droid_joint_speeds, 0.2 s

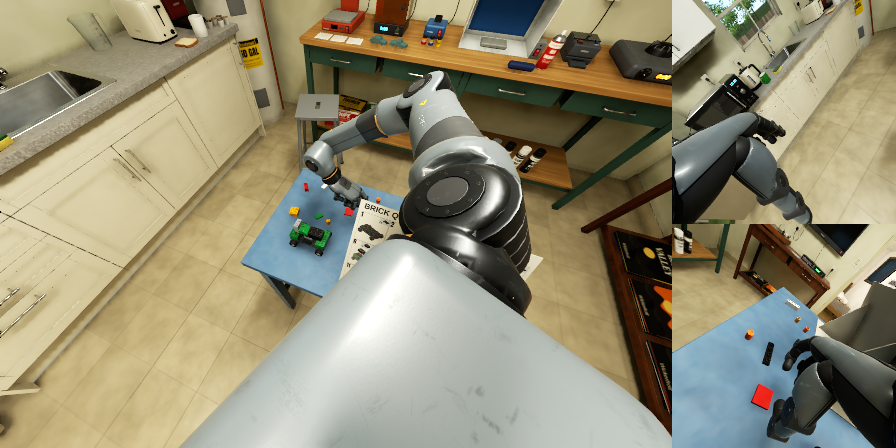R joints 56 70 -95 70 -87 85 -11, 409 -449 63, 0 -1 -100, -93 -37 0, 26, tips 17 17 108, 27 76 109, 6 44 75, -13 40 67. L joints -6 54 39 128 65 -98 11, 433 471 413, 1 0 -100, -100 0 -1, 96, tips 17 13 122, 29 -106 123, 6 -107 125, -18 -107 121. Torso joints 737. Base. Head -46 58. Camera 98 -51 718, 37 -39 -85, -72 -69 0

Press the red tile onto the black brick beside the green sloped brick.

[-0.19, -0.28, 0.03, -0.47, 0.18, -0.08, 0.04, 0.72, 0.000, 0.000, 0.000, 0.000, 0.000, 0.000, 0.000, 0.000, 0.000, 0.000, 0.000, 0.000, -0.01, -0.01, 0.00, 0.01, 0.00, 0.00, 0.00, 0.00, 0.000, 0.000, 0.000, 0.000, 0.000, 0.000, 0.000, 0.000, 0.000, 0.000, 0.000, 0.000, 0.003, 0.000, 0.000, 0.00, 0.00, 0.00]
